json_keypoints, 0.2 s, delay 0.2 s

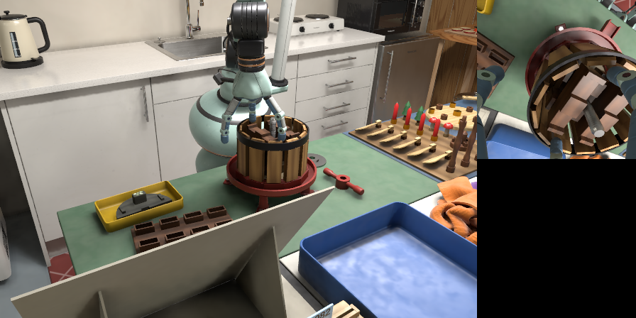R 406 -264 182, 0 4 -100, 6 100 4, 133, tips 0 -76 147, 64 37 147, -64 36 146. Base. Camera 1138 -778 576, -74 48 -47, 54 84 -1
{"arm": {"points": [406.3, -269.7, 301.4, 401.7, -340.4, 178.1, 410.7, -188.3, 184.9], "thumb": [0.0, -75.8, 146.7], "index": [63.9, 36.8, 146.6], "middle": [-63.6, 36.4, 146.5]}, "base": [0.0, 0.0, 0.000]}

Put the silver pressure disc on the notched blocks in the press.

{"arm": {"points": [406.4, -269.8, 315.3, 401.8, -337.4, 192.1, 410.4, -191.1, 198.8], "thumb": [0.0, -73.4, 146.8], "index": [63.6, 36.9, 146.5], "middle": [-63.4, 36.8, 146.5]}, "base": [-0.1, 0.1, 0.000]}
